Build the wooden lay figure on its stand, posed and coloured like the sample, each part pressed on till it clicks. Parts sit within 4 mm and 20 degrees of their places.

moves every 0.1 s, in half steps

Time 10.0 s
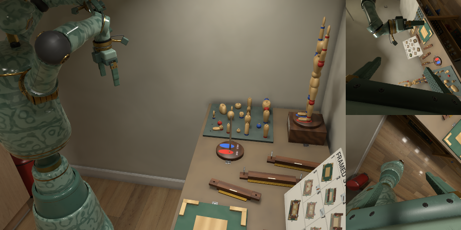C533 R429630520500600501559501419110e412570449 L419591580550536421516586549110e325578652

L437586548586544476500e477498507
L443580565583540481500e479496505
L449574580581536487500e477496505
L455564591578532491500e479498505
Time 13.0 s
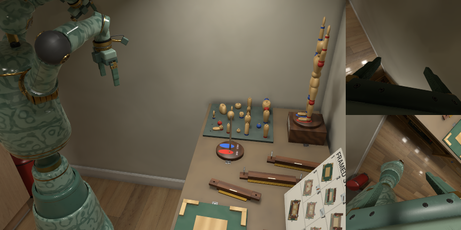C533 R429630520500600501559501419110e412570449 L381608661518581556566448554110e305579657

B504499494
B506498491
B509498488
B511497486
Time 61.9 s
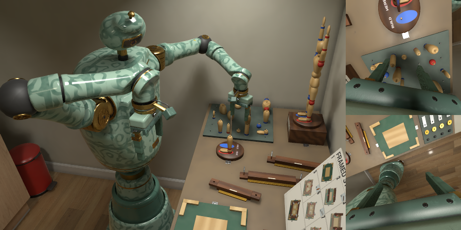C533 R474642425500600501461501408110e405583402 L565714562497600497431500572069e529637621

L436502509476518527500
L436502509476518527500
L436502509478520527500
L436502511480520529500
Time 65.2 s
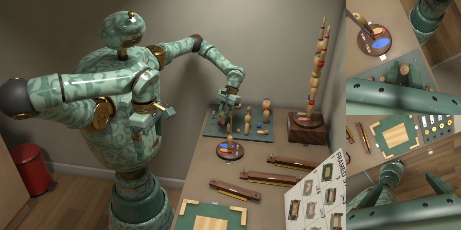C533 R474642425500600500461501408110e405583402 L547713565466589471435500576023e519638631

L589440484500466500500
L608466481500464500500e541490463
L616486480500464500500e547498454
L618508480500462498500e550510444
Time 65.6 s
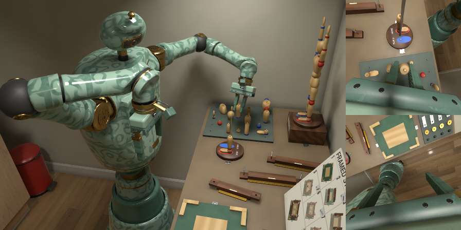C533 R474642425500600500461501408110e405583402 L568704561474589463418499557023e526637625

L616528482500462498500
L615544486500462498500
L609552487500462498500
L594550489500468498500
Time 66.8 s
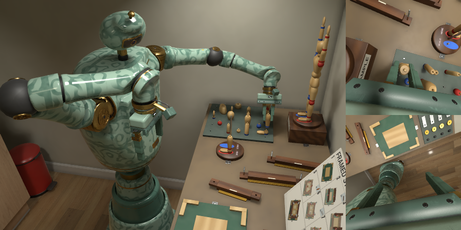C533 R474642425500600500461501408110e405582402 L601718556489589457402499522023e540647600

L495524495
L498520498
L498518500
L498516500
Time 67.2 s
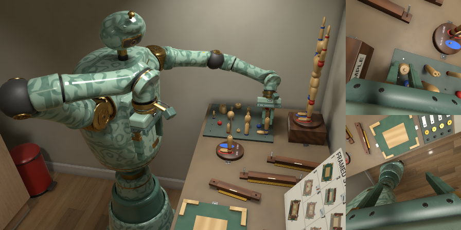C533 R474642425500600500461501408110e405582402 L600723555488589457402497522023e541650598

L498514502
L500518502
L498518500502500502500
hold
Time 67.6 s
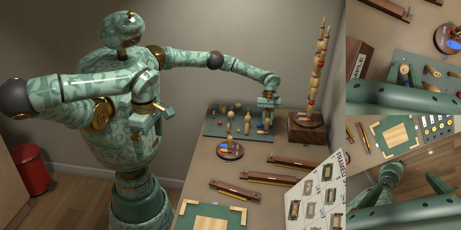C533 R474642425501600501461501408110e405582402 L600723555488589456402497521023e541650597

L498516502
hold
hold
L496494501
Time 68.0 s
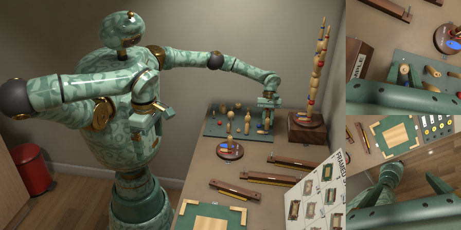C533 R474642425501600501461501408110e405583402 L600723555488589456402497522023e541650597

L492474497
L478458483
L456456470
L431466458498500498500
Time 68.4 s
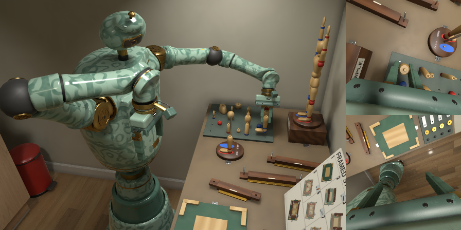C533 R474642425500600500461501408110e405582402 L596717552488590457402497522023e539646604

L414480452
L403492454498500498500
L398500462
L395506467498500500500
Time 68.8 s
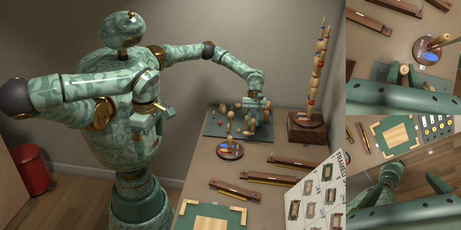C533 R474642425500600501461501408110e405582402 L577715543490590457402499521023e533643616

L397508470498500500500
L411508473
L432504478498502500500
L461502489
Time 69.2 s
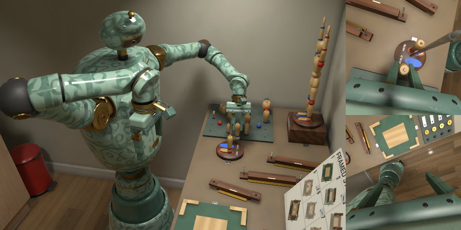C533 R474642425500600501461501408110e405582402 L559716538491589456402500521023e528643621

L486500496500500500500
L500500500
Le505494497
hold
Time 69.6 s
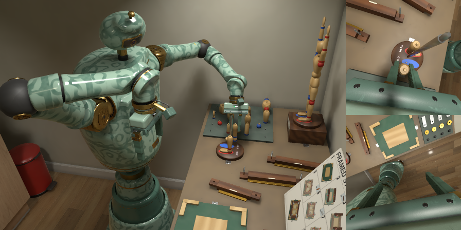C533 R474642425500600500461501408110e405583402 L557716537491589456402500521023e528643621

hold
hold
L491502495500502500500
L481506489500504502500
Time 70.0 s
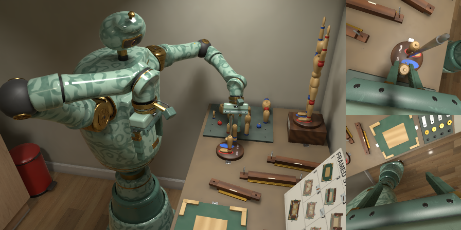C533 R474642425500600500461501408110e405583402 L556716537490589456402500522023e529643621

L476508485
L476508485500502502500
L482508487500502502500
L487508492
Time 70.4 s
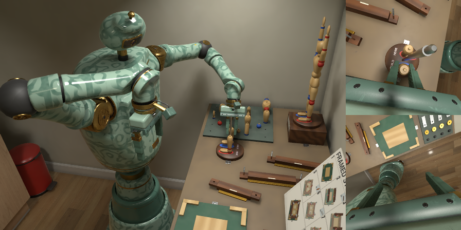C533 R474642425500600500461501408110e405583402 L552718534488589456403499524023e529644620

L494512497
L498516500
L500516500
L498516500
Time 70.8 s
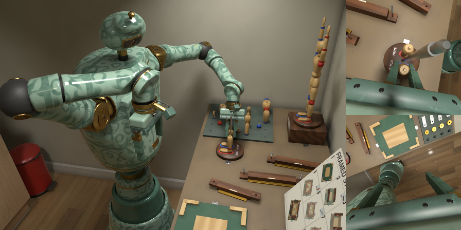C533 R474642425500600500461501408110e405583402 L552721534488589456403499524023e530645619

L498514500
L498518502
L498510500
L498504500
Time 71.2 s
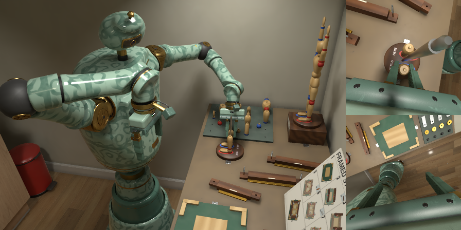C533 R474642425501600500461501408110e405583402 L552721534489589456403499524023e529646620

hold
hold
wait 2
L500500500500500500500
hold
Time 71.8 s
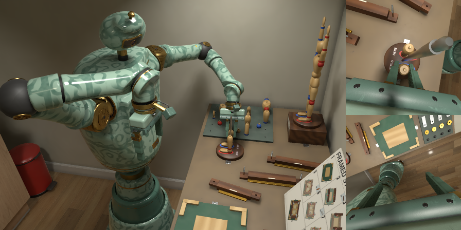C533 R474642425500600500461501408110e405583402 L552721534488589456403499524023e529646620

hold
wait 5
L500500500500500500523
hold
hold
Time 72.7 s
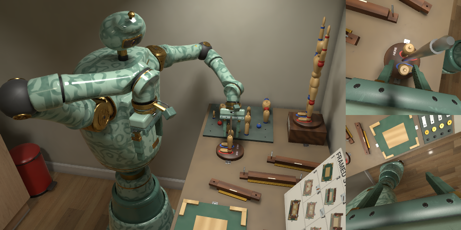C533 R474642425500600500461501408110e405583402 L552722534488589456403499524046e529646620

hold
hold
L498482500
L496460499500502500500
L503446508506504499500
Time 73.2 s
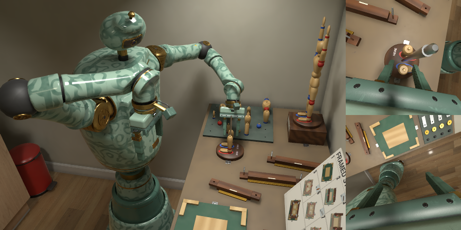C533 R474642425500600500461501408110e405583402 L552718534488589456403499524046e529644620

L515446524517508496500
L530456543525512493500
L542472562529514492500
L550486574532516490500
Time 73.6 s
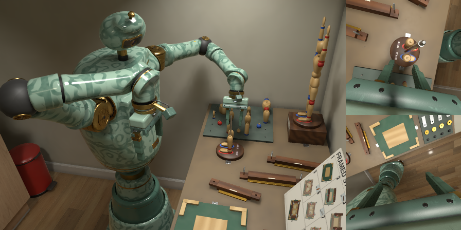C533 R474642425500600501461501408110e405583402 L557709542490595471405499531046e530639621

L555494580534516489500
L556504578534516487500
L556512578534516485500e510482489
L556520578532516484500
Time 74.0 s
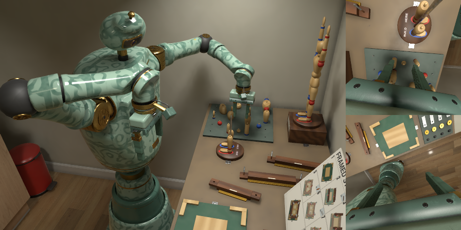C533 R474642425500600500461501408110e405583402 L569709558497600494409499541046e531635619

L558524579532516484500
L551524570528514486500
L543520556524512487500
L527514538516508490500
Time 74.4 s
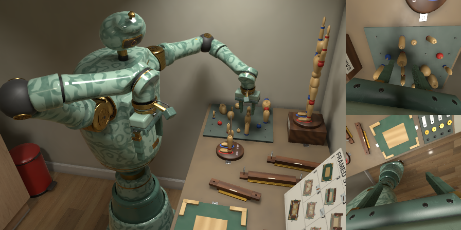C533 R474642425500600500461501408110e405583402 L579714572507599513413499550046e532635618

hold
L501500504502500498500
hold
hold
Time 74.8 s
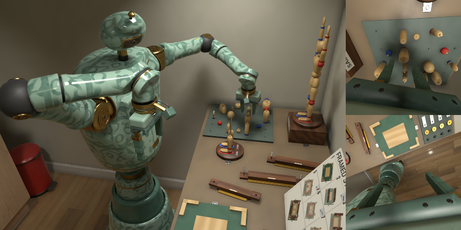C533 R474642425500600500461501408110e405583402 L581715574509598516414499551046e532635618

L502512502
L502530502502498498500
L500546502
L500552500
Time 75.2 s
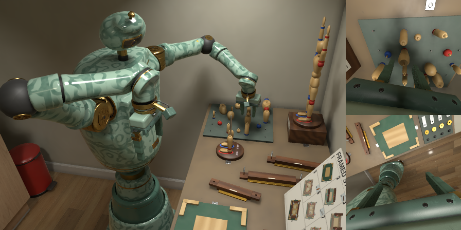C533 R474642425500600500461501408110e405583402 L581720574509598517414499550046e533637616

L500550502
L500540502
L500524500
hold
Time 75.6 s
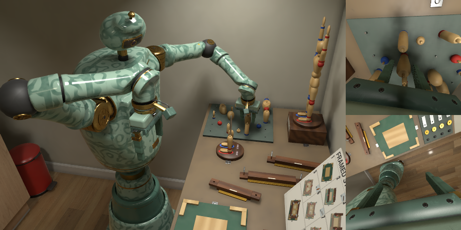C533 R474642425500600500461501408110e405583402 L581729574509598517414499550046e534641614

hold
L498498502
hold
L500500500502500500460
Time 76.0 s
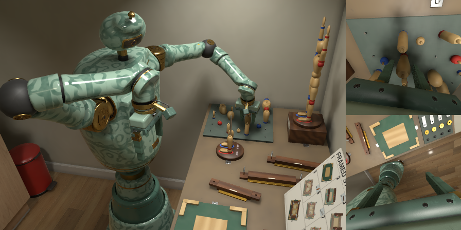C533 R474642425500600500461501408110e405583402 L581729574510598517414500550046e534641614

L500500500502500500460
L500500500500500500460
L498498502500500500490
L498494502500500500490
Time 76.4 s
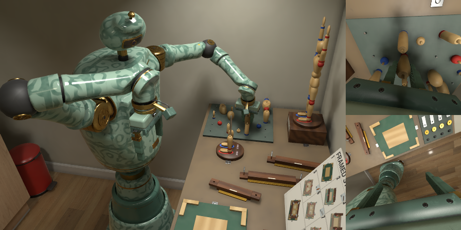C533 R474642425500600500461501408110e405583402 L581729574509598518414499550030e534641614

L496478501500500500490
L487460504
L461450517500498500500
L438450526
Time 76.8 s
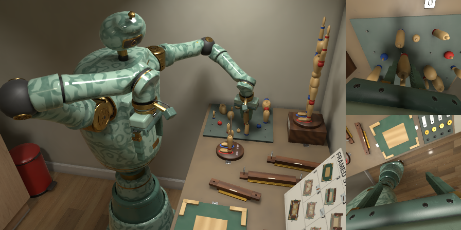C533 R474642425500600501461501408110e405583402 L578722576510598518413499550030e531638618

L417464531498498500500e447478563
L405480529
L397496526500498502500
L400506522
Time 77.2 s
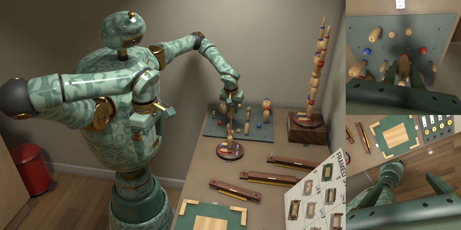C533 R474642425500600501461501408110e405583402 L560717582510598517413501549030e520635631

L415510516500498502500
L436508511500498500500
L465504505
L488502502
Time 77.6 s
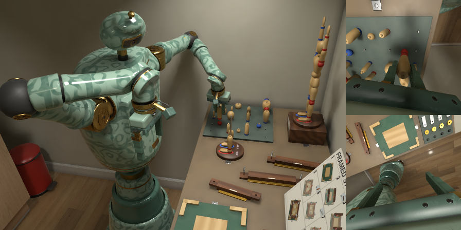C533 R474642425500600501461501408110e405583402 L546718585510598517412501548030e513636636

hold
hold
L502510502
L504520503502500500500
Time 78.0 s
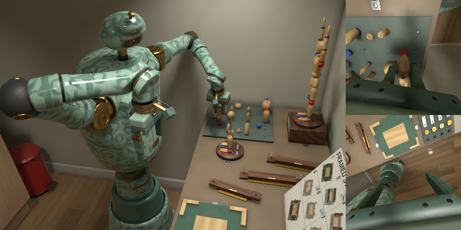C533 R474642425500600500461501408110e405583402 L546719585510598517412500548030e513636636

L504522503
L502518502
L500516500
L500516500
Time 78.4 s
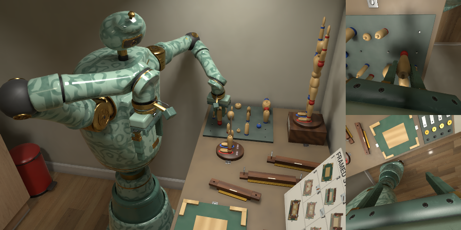C533 R474642425500600500461501408110e405583402 L547724585509598518412500548030e515637635

L500514500
L500516502
L500516502
hold
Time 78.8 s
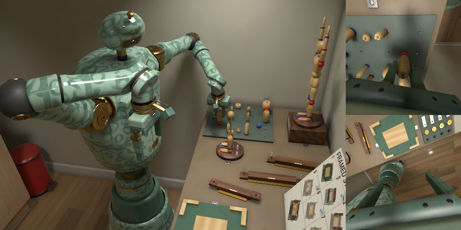C533 R474642425501600501461501408110e405583402 L547724585510598518412500548030e515637634

hold
L500492502
L501466496
L508436475
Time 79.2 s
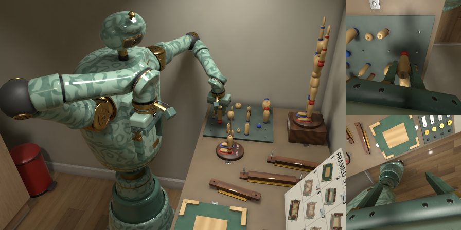C533 R474642426500600500461501408110e405583402 L547720584510598518412500548030e514637635

L511422449
L514424429500502502500e547478464
L516430417e559474450
L510434413e563472440
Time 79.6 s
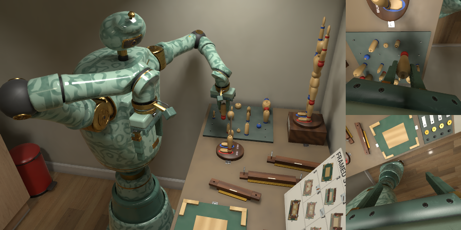C533 R474642425500600500461501408110e405583402 L550704569509598518413499549030e523633629

L500436409e562472432
L489440408498502500500
L481442406
L472446407500502500500
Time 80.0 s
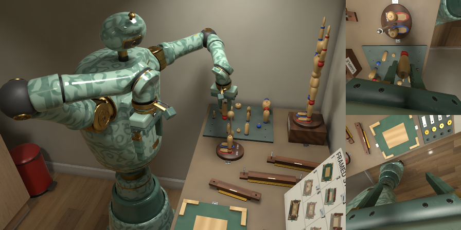C533 R474642425500600500461501408110e405583402 L547692550510598517413500549030e534627614

L466450408
L468462411
L480478414498502502500
L496504425
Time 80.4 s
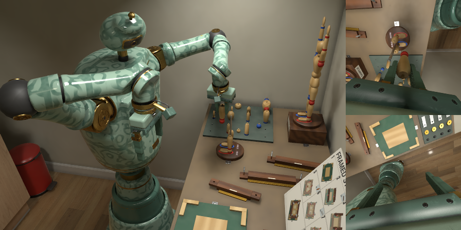C533 R474642425500600500461501408110e405583402 L542685532510598518414499551030e543623596

L512526439
L526544459
L530546474
L522532489
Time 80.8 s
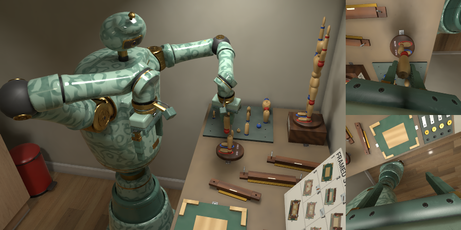C533 R474642425500600500461501408110e405583402 L547694524509598517414499551030e546628586

hold
L500500502500500498500
hold
hold
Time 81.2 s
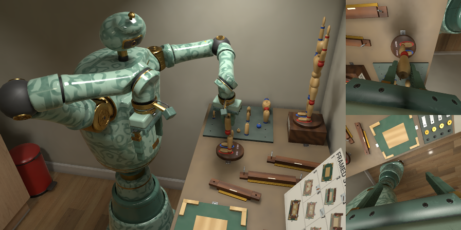C533 R474642425500600500461501408110e405583402 L547694524510598517414500551030e546628586

L509506505498500500500
L515510510
L515512510498500500500
L509510507
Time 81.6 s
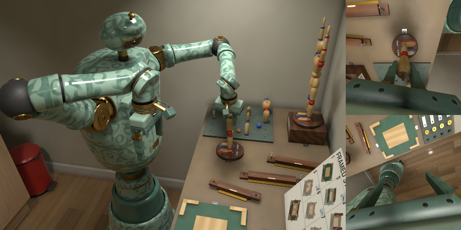C533 R474642425500600500461501408110e405583402 L550696525510598516414500551030e546630588

L504510503
L500514500
L500516500
L500516502
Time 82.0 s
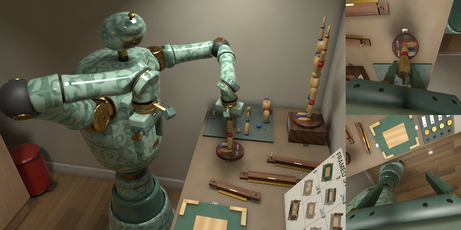C533 R474642425500600501461501408110e405583402 L550699525510598516414501551030e546631588

L500514502
L498516502
L500510502500500500500
L500504502
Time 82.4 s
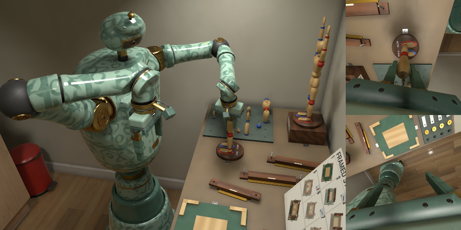C533 R474642425501600500461501408110e405583402 L550699525511598516414501550030e546632588

L500502502
hold
hold
L500492500
hold
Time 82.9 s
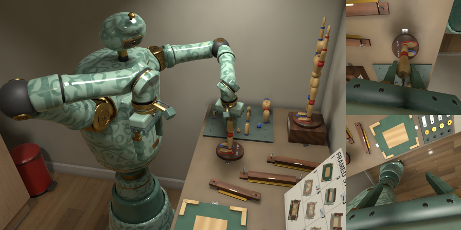C533 R474642425500600501461501408110e405583402 L550699525510598516414501551030e546632588

hold
hold
hold
L498494500500500500516
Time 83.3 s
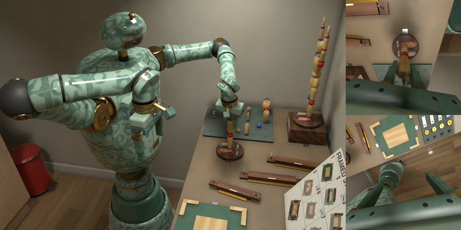C533 R474642425500600500461501408110e405583402 L550699525510598516414501551030e546632588

hold
hold
hold
L500494502
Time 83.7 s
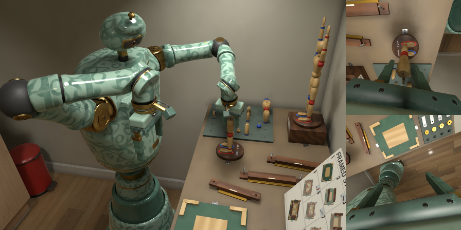C533 R474642425500600500461501408110e405583402 L550699525510598516414501551046e546631588

L500474502
L502454502
L507446509
L519448523
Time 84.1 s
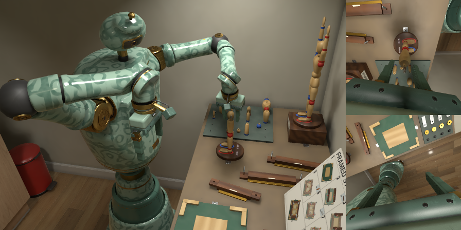C533 R474642425500600501461501408110e405583402 L551691526510598516414501551046e545627590

L540460548498500500500
L557478567496500501500
L566500576495500503500
L570516576495500503500
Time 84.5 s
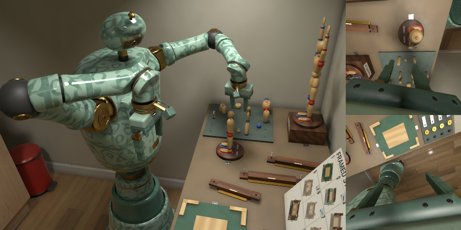C533 R474642426501600501461501408110e405583402 L563686540508599513414501551046e541625601

L572530575495500503500
L571540570494500503500
L569546568494500503500
L569550568494500503500e489520521
